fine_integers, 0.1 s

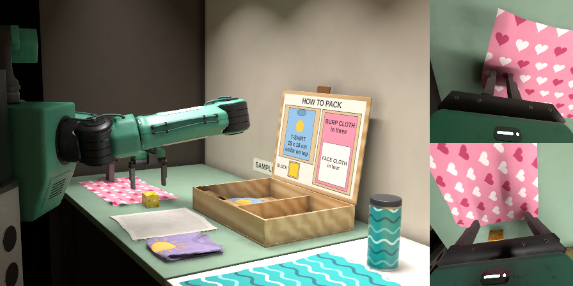R 456 -288 57, 0 0 -100, 62 -79 0, 104. L 710 -60 13, 0 0 -100, -80 -60 0, 24. Base. Camera -1345 -789 493, 98 15 -15, 15 -99 0
45610,-28821,5735,-29675,-10270,16,10352,71021,-5962,1331,-28105,13988,66,2399,0,0,0

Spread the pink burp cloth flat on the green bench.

46015,-28759,5998,-29820,-9814,25,10352,71018,-5960,1124,-28117,14006,123,2388,2,1,-1
